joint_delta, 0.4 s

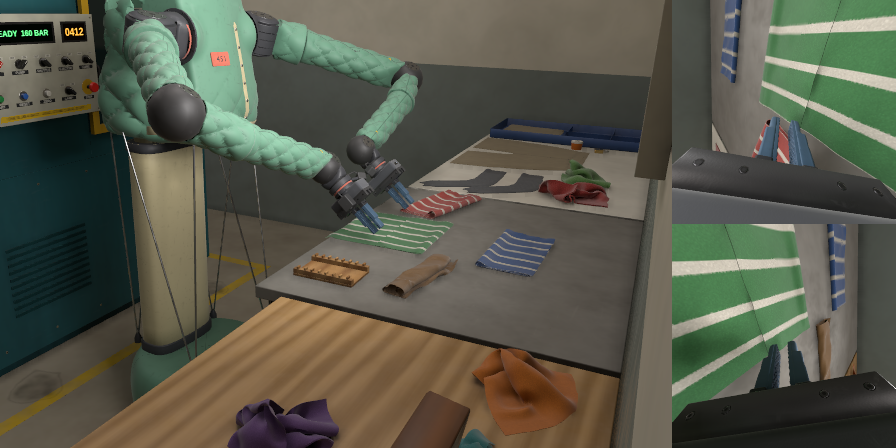R joints 76 42 -112 119 12 -69 10, 727 -114 848, 74 5 -67, 67 4 74, 13. L joints 72 42 -108 121 12 -77 12, 708 124 852, 74 4 -67, -67 -4 -74, 14. Torso joints 755. Base. Camera 1434 -1548 1393, -47 82 -32, 86 51 2

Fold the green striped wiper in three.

R500501500503501498500500 L500500501503501497500500 B500500500
